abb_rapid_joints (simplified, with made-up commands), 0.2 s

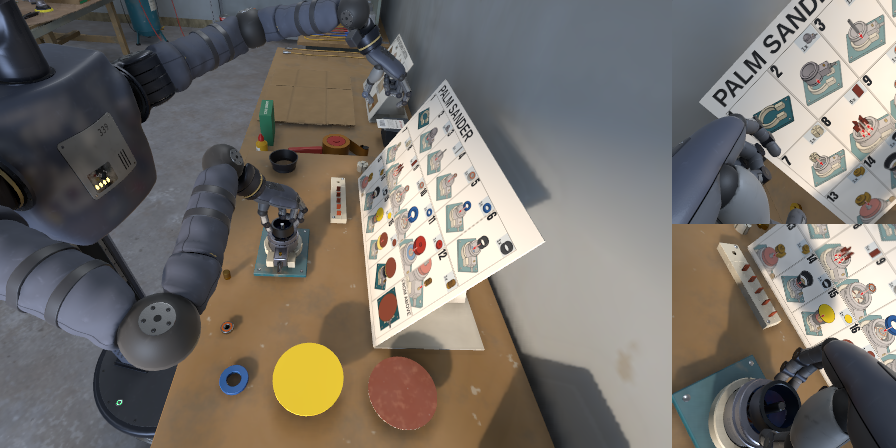R joints 74 10 -84 115 42 -85 60, 419 104 92, 6 -7 -100, 77 64 0, 46, tips 15 15 124, 24 76 126, 6 76 126, -10 42 56, -22 42 51. L joints 109 67 -92 86 84 -71 21, 600 422 272, 0 0 -100, -100 0 0, 38, tips 15 -10 114, 15 -83 115, 6 -43 74, -10 -41 66, -21 -39 60. Torso joints 683. Base. Camera 624 -430 656, -10 70 -70, 98 20 6
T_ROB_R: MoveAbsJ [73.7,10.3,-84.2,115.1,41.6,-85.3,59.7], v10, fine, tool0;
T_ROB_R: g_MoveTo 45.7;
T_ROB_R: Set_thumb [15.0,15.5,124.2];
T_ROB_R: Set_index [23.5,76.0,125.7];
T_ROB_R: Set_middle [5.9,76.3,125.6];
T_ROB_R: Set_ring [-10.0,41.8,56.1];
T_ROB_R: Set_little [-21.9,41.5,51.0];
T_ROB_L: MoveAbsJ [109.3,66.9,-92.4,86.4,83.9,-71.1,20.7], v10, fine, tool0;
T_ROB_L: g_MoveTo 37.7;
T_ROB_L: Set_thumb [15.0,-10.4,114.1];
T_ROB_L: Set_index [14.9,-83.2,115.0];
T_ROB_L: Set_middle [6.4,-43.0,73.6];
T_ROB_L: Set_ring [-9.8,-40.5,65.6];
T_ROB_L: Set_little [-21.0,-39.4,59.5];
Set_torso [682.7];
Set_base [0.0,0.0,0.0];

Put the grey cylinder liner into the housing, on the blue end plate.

T_ROB_R: MoveAbsJ [73.4,10.4,-84.4,115.0,41.3,-85.1,59.6], v20, fine, tool0;
T_ROB_R: g_MoveTo 30.9;
T_ROB_R: Set_thumb [16.1,27.4,123.1];
T_ROB_R: Set_index [22.9,71.0,124.7];
T_ROB_R: Set_middle [5.9,69.9,124.2];
T_ROB_R: Set_ring [-10.1,42.0,56.0];
T_ROB_R: Set_little [-21.3,41.1,51.3];
T_ROB_L: Set_thumb [14.9,-10.8,114.1];
T_ROB_L: Set_index [14.8,-83.2,114.8];
T_ROB_L: Set_middle [6.4,-43.2,73.4];
T_ROB_L: Set_little [-21.5,-39.6,59.1];
Set_base [0.1,0.0,0.0];
